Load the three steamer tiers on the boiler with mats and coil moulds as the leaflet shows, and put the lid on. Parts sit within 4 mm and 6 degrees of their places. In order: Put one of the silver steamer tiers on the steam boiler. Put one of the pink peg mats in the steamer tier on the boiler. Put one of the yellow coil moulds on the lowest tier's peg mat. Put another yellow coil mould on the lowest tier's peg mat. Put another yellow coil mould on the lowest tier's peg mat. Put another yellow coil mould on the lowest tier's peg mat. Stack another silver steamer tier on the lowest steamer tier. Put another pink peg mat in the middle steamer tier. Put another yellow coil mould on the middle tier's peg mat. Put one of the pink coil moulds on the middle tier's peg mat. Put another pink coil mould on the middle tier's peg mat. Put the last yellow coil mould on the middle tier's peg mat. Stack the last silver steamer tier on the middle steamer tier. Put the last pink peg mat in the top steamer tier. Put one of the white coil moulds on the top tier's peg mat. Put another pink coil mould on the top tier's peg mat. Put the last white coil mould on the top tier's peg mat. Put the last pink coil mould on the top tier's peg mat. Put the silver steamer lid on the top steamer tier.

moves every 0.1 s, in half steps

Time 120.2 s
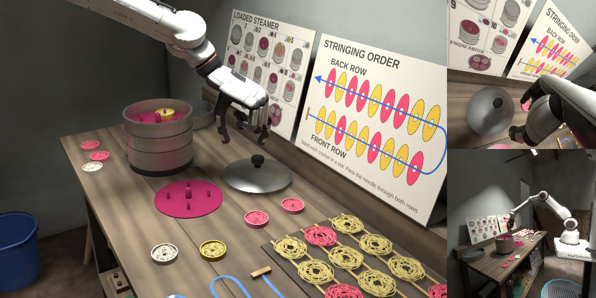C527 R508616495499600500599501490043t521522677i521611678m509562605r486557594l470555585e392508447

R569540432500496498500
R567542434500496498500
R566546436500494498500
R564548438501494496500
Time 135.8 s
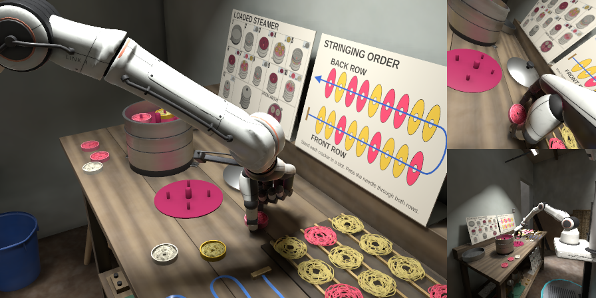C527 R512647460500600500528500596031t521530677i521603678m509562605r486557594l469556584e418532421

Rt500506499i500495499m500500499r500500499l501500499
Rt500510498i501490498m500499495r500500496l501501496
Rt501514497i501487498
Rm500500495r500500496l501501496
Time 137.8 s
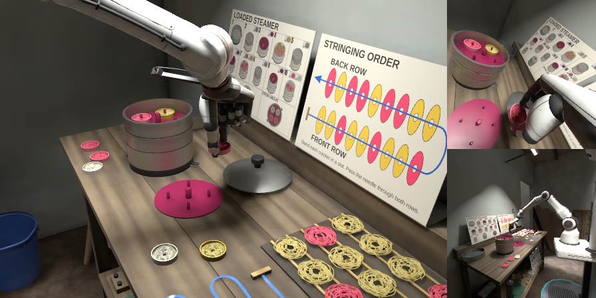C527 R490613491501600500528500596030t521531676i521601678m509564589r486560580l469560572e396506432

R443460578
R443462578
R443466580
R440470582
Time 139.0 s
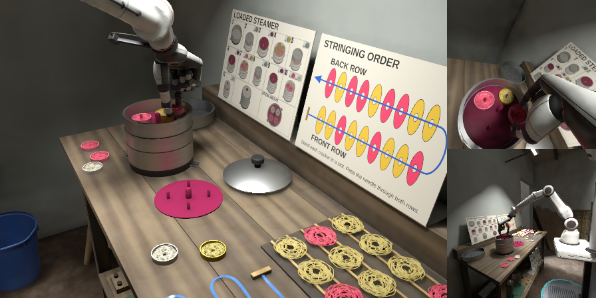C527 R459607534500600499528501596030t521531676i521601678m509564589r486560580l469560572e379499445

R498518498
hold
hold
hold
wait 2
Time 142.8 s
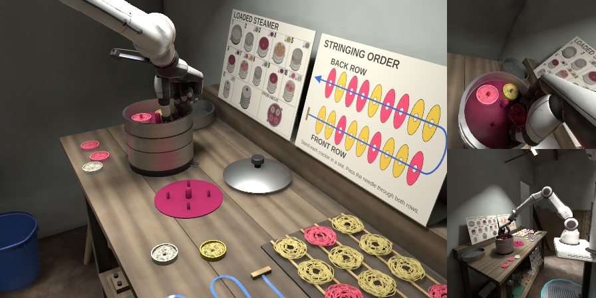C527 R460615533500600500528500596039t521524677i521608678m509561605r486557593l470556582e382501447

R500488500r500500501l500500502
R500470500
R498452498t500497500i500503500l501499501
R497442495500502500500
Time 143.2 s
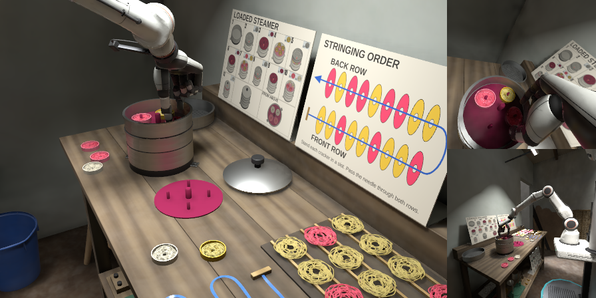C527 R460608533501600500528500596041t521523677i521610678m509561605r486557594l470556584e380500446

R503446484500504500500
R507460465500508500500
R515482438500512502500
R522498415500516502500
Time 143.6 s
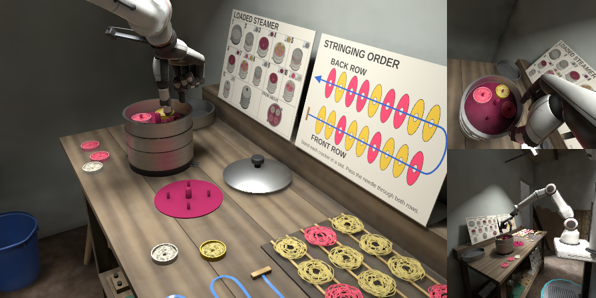C527 R462601524500600501535499594043t521522677i521611678m509561605r486557594l470555584e376496440

R526510403500518500500
R525518399498518500500
R524524401498518500500
R524530401498518500500
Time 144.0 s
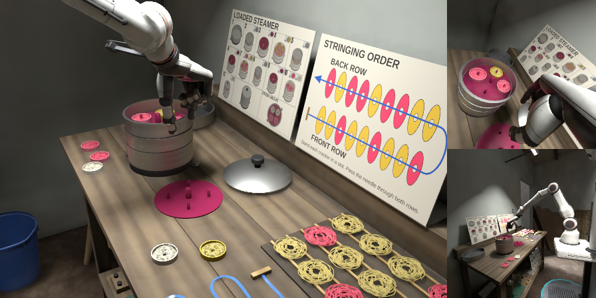C527 R468606502501600501548499588043t521522677i521611678m509561605r486557594l470555584e374493433

R524532401498518500500
R524532403498518502500
R524534405498518502500
R524536405498518500500
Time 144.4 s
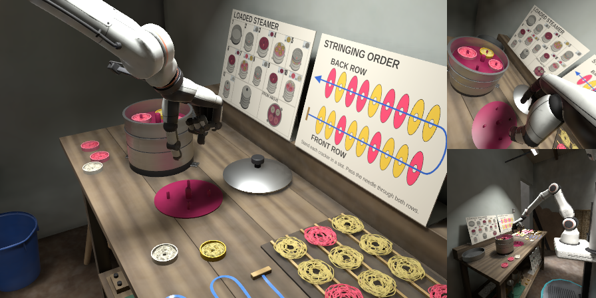C527 R474613481500600501560500580043t521522677i521611678m509561605r486557594l470555584e375493428

R524538405498518500500
R524538405498518500500
R524540405498518500500
R523540407498518500500
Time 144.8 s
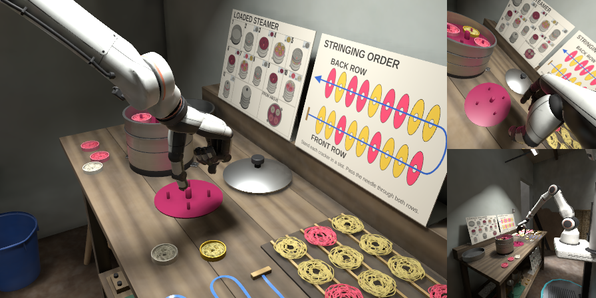C527 R480622461499600501570500571043t521522677i521611678m509561605r486557594l470555584e379494423

R523544407498518500500
R523544409498518498500
R522546413498518498500
R519546418498518500500
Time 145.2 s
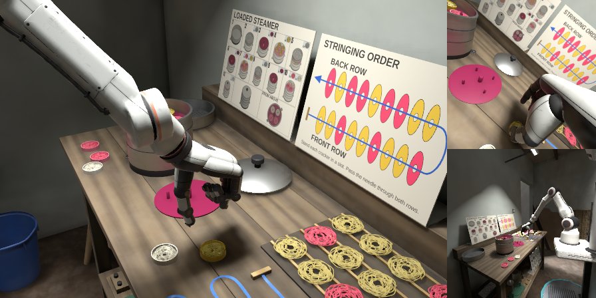C527 R485632441499600501579500561043t521522677i521611678m509561605r486557594l470555584e386497417

R516544434498514500500
R511536457498510498500
R504522478496506497500
R500508492
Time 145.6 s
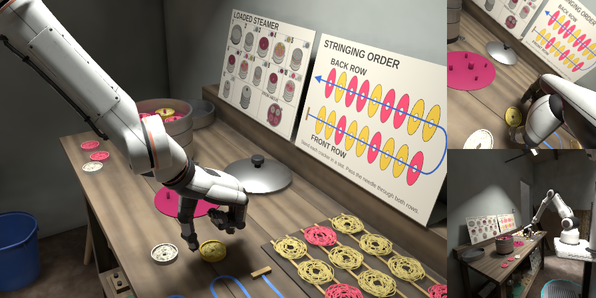C527 R487639432500600500583500556043t521522677i521611678m509561605r486557594l470555584e391501414

hold
hold
R500498502500500500500
R500500502
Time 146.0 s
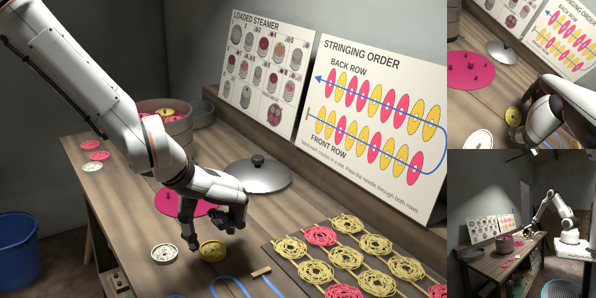C527 R487639433500600500583500556043t521522677i521611678m509561605r486557594l470555584e391501414

R498510502
R496520501
R496526501
R498526500
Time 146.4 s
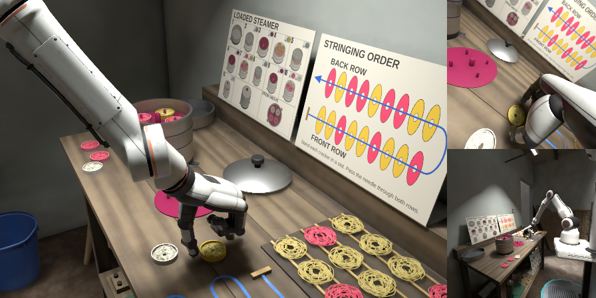C527 R487644433500600500583500556043t521522677i521611678m509561605r486557594l470555584e393502414

R500520500
R498514500
R498506500
hold
Rt500505500i500497500
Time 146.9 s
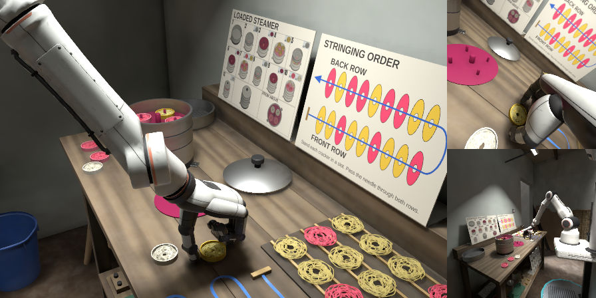C527 R487647433500600500583500556043t521522677i521611678m509561605r486557594l470555584e395504414

Rt500510500i500492500
Rt500514500i500488500
Rt500506500i500493500
Rt501505499i501496499m500500499r500500499l500500499
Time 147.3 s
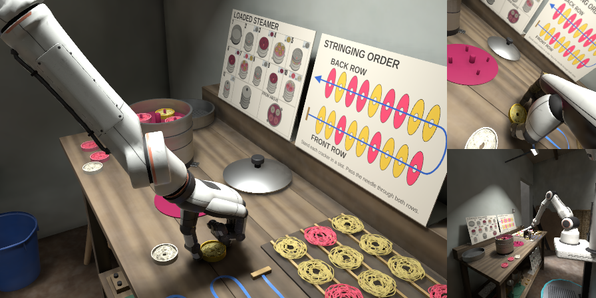C527 R487647433500600500583500556031t521530677i521603678m509561605r486557594l470555584e395504414

Rt501509498i501492498m500500496r500500496l500501497
Rt501513498i501489498m500500495l501501496
Ri501491499m500500495r500500496l501501496
Rt501513498i501490499m500500495r500500496l501501496
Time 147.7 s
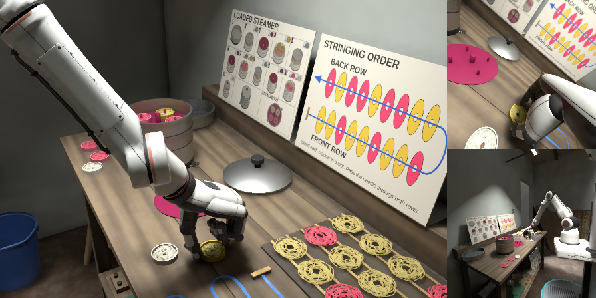C527 R487647433500600500583501556029t521531677i522601678m509561599r486557589l470556580e395504414

Rt501513498m500500496r500500496
Rt501514498i501489498m500500496r500501496l500501497
R498498502t501513498m500500496r500501496l500501497
R498482502m500500496r500501496l500501497
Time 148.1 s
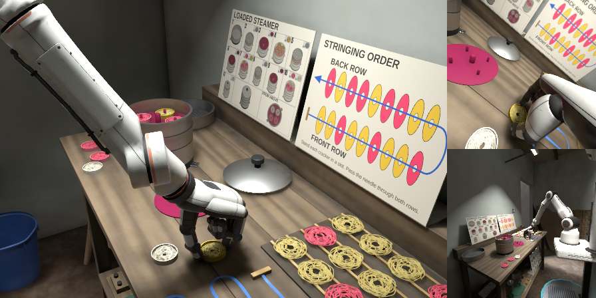C527 R487647433500600500583501556029t521531677i521601678m509562593r486557584l470558575e395504414

R497464505m500501496r499501496l500501497
R489442522500506500500
R477432544500514500500m500502498r499502498l500501498
R468432565500518500500
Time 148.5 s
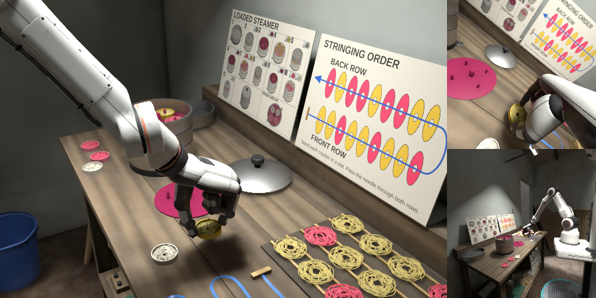C527 R484634439500600500587500550030t521531677i521601678m509563590r486559580l469559573e387498416

R462440576500518500500
R468452567500516500500r500502499
R475466552500514502500
R479476541500512502500
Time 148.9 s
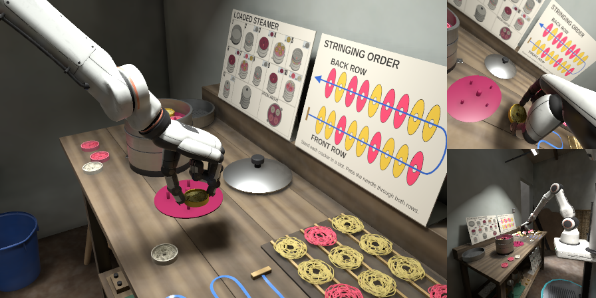C527 R478625453500600500592500539030t521531677i521601678m509564589r486561580l469559572e374492422

R481480535500510502500
R481482531500508502500
R486484528500506500500
R489486524500506500500
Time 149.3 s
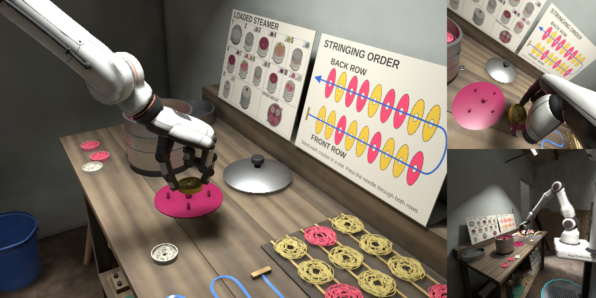C527 R474621459501600500594500533030t521531677i521601678m509564589r486561580l469559572e369490424

R487486522502506500500
R487488522502506502500
R487488522500506502500
R489486522500508500500
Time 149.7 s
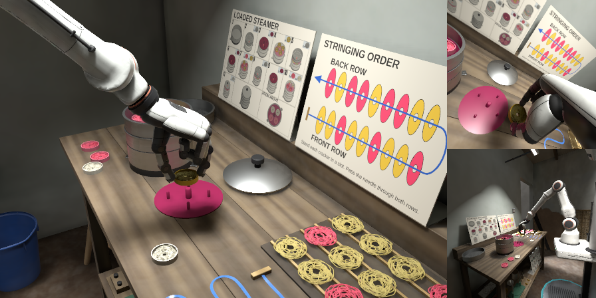C527 R472619464500600500596500530030t521531677i521601678m509564589r486561580l469559572e366489425

R490486520500508500500
R487486526500506500500
R483482535500510500500
R479478543498512500500
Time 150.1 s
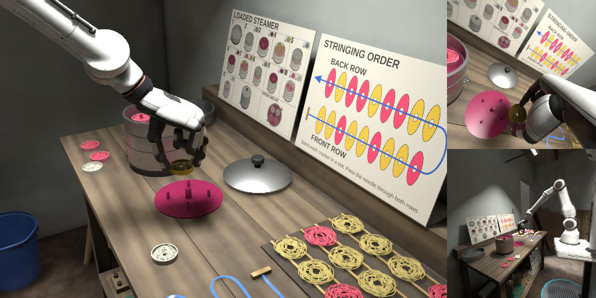C527 R469615471500600500597500522030t521531677i521601678m509564589r486561580l469559572e363488426

R479478545498512500500
R473476554500514500500
R465470572500520500500
R457464589500524500500
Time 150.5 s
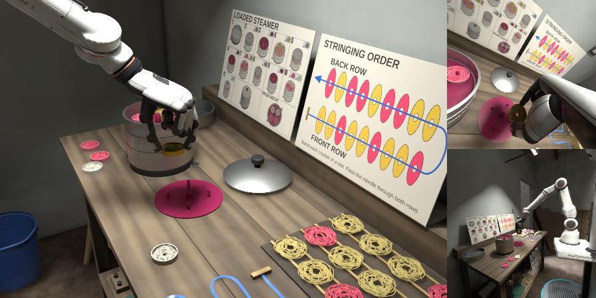C527 R462610485500600500600500509030t521531677i521601678m509564589r486561580l469559572e359487429

R456464597500526500500
R454468597500526500500
R453472599502526502500
R452478596502526502500
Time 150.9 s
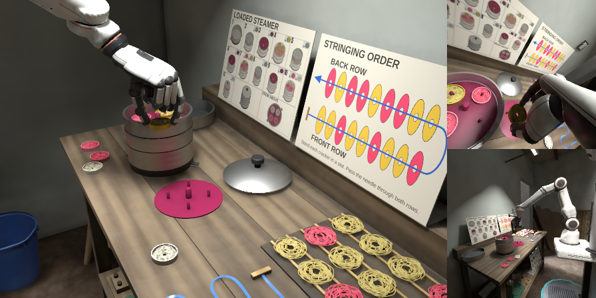C527 R452603506501600500599499489030t521531677i521601678m509564589r486561580l469559572e358488436

R454486595500524502500
R458496587499522504500
R466512567499516504500
R477526542502510502500
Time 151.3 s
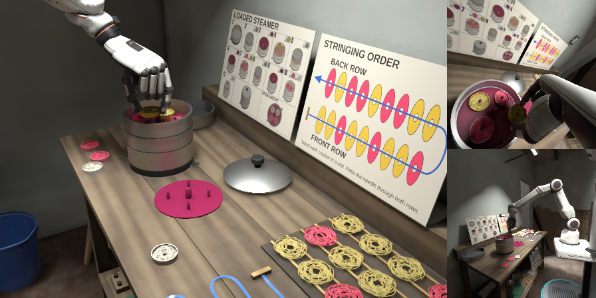C527 R444603523501600499596499474030t521531677i521601678m509564589r486561580l469559572e360493448

R490534518502506502500
R498530502
R501518496
hold
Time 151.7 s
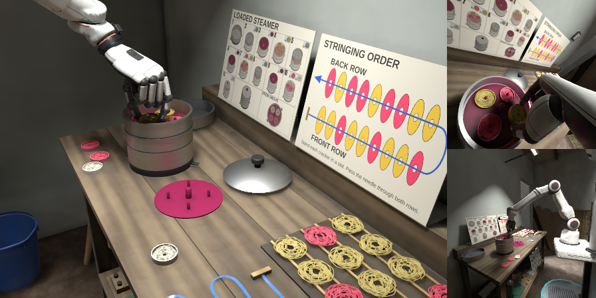C527 R444609524500600499596500472030t521531677i521601678m509564589r486561580l469559572e362495452

R498498498
hold
hold
R498502498
R498504498
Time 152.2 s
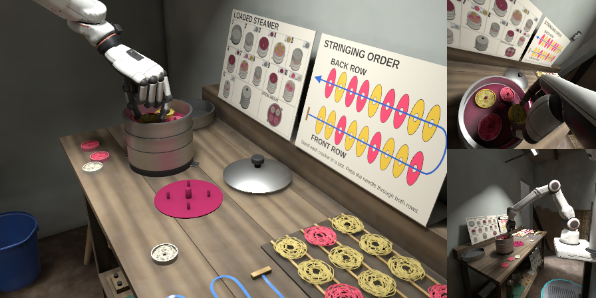C527 R443609525500600500596500472030t521531677i521601678m509564589r486561580l469559572e362495452

R498506498
R500508498
R500510498
R499508496
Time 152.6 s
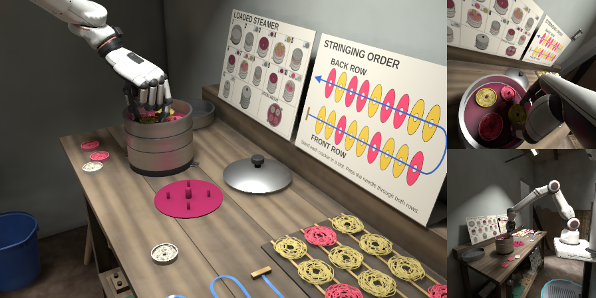C527 R444611525500600500596500472030t521531677i521601678m509564589r486561580l469559572e362495453

R499508496
R498508498
R498508498
R498508498
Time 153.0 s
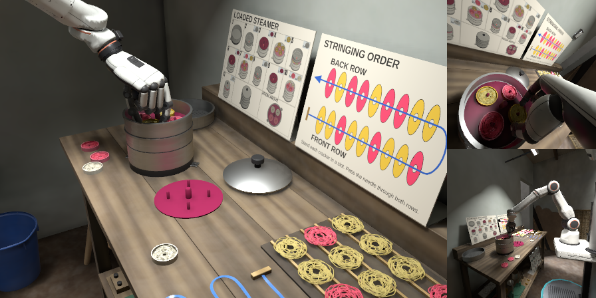C527 R443613525500600499596500472030t521531677i521601678m509564589r486561580l469559572e363496454

R500508498
R500506498t501508499i501493499
Rt500501500i500499500
Rt500499500i500501500
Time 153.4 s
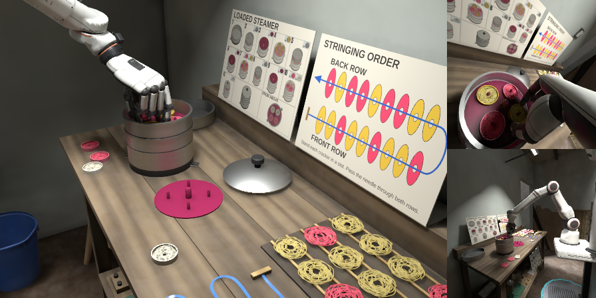C527 R444615525500600500596500472032t521530677i521603678m509564589r486561580l469559572e363496454

Rt500499500i500501500
Rt500498500i500502500
Rt500498500i500502500
Rt500495500i500505500m500499505r500499502l501498503
Ri500504500m500498510r500499505l500498505
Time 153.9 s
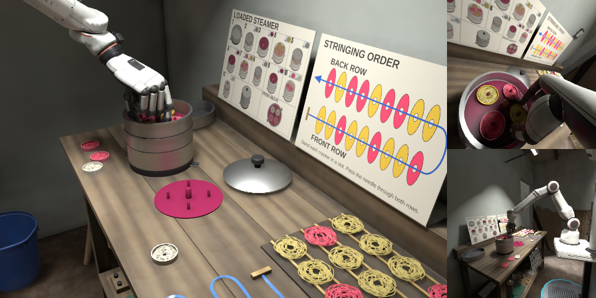C527 R444615525500600500596500472036t521527677i521606678m509563591r486560580l469559573e363496454

Rm500498510r500498505l501497508
Rm499500508r500498509
Rm499500506l500500504
Rr500499507l500500502
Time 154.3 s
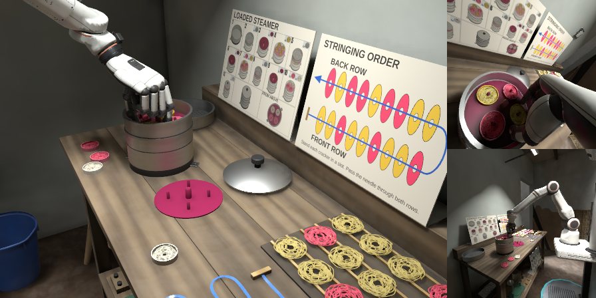C527 R444615525500600500596500472039t521524677i521608678m509562603r486558590l469556581e363496454

Rr500500503l500500502
Rm500500501r500500502l501500502
Rl501500502
R498494498
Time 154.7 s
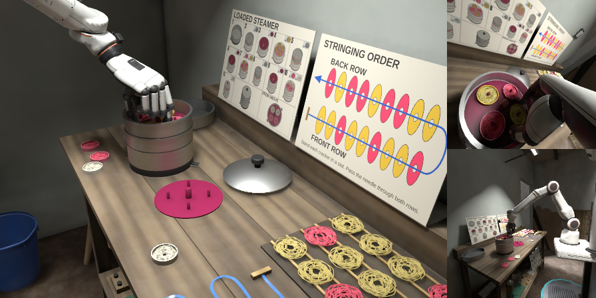C527 R444615525500600500596500472039t521524677i521609678m508561605r486557594l470556584e363496454

R498484498l501499501
R498468498
R498452498
R499448496
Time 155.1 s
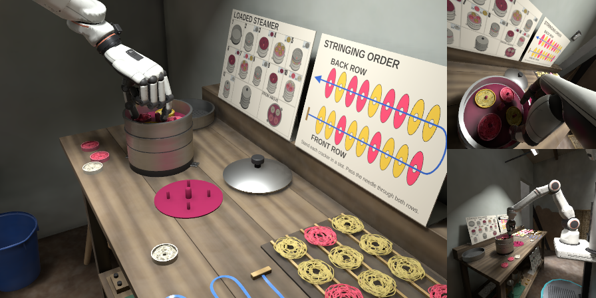C527 R443607525500600500596500472039t521524677i521609678m508561605r486557594l470555584e362495452

R500458498
R500474498500500500500
R500488498
hold
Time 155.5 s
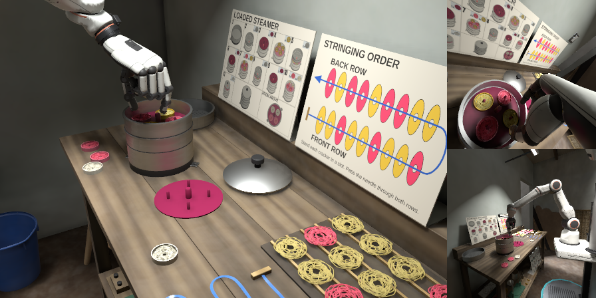C527 R443602525500600500596500472039t521524677i521609678m508561605r486557594l470555584e360494450

hold
hold
Rt500497500i501504501m500500504
Rt500487502i502511502m499503524
Rt500474501i506526501m498529556
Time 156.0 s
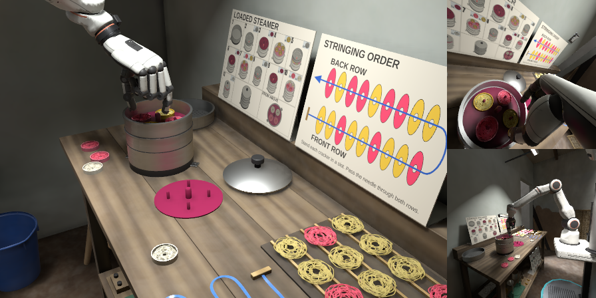C527 R444603525500600500596500472053t521515678i523618680m508562623r486557594l470555584e360494450

Rt501472500i510533498m498562562
Rt500474496i504524497m500573543
Ri506510499m503556515
Rt500494498i504504499m503529501
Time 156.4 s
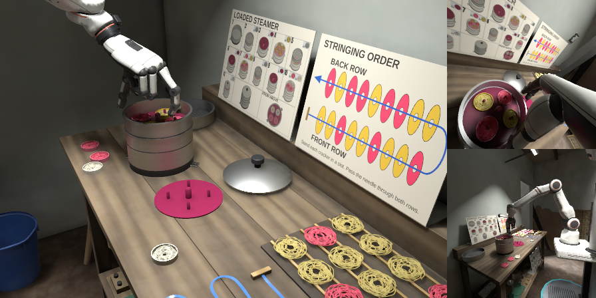C527 R444603525500600500596500472136t521485675i532647677m508642679r486557594l470555584e360494450

hold
Rm500504499
hold
R498498498t500505501i500501499m500498500
